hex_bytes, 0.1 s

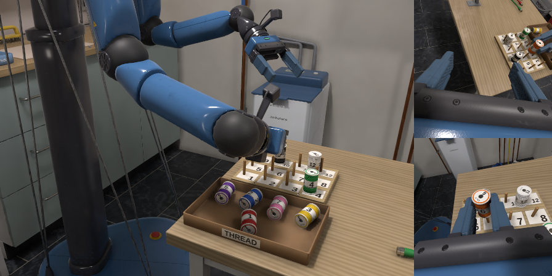R 143 335 752, 43 41 81, 88 0 -47, 27. L 205 249 992, 48 54 -69, -81 -3 -58, 94. Base. Camera 1226, 0 40 92, 100 0 0

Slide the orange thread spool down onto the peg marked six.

7E97FE80A800800800FFF800800800800800800000800800800
